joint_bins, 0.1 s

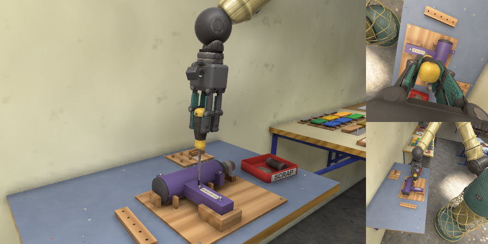R joints 162 48 0 126 -63 -47 -27, 560 -409 232, 5 5 -100, 87 -49 2, 32. Torso joints 710. Base. Camera 344 240 411, 38 -89 -25, -92 -39 1

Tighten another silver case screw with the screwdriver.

128 117 122 131 133 140 167 51 128 128 128 128
